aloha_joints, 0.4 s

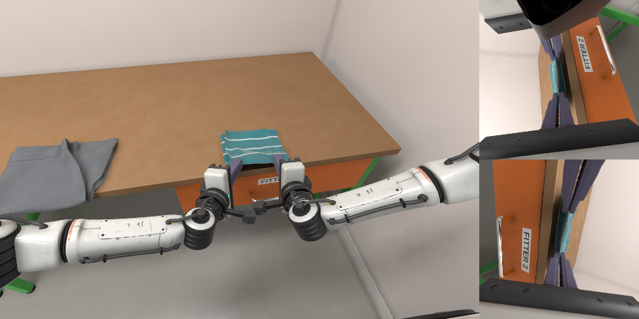R joints 70 39 -118 111 -14 -79 25, 558 -188 833, 92 -7 -38, 38 1 93, 4. L joints 56 19 -100 96 -22 -57 16, 557 -67 836, 85 -41 -34, -37 -1 -93, 4. Torso joints 361. Base. Head -9 49. Camera 147 -12 1327, 65 -10 -75, -15 -99 0
[0.980, 0.325, -1.751, 1.670, -0.381, -0.987, 0.277, 0.03, 1.215, 0.682, -2.063, 1.942, -0.252, -1.380, 0.444, 0.03, 0.361, 0.000, 0.000, 0.000, -0.151, 0.850]

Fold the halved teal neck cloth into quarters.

[0.893, 0.314, -1.785, 1.653, -0.558, -1.040, 0.331, 0.04, 1.131, 0.657, -2.120, 1.917, -0.407, -1.470, 0.529, 0.00, 0.362, 0.000, 0.000, 0.000, -0.150, 0.851]
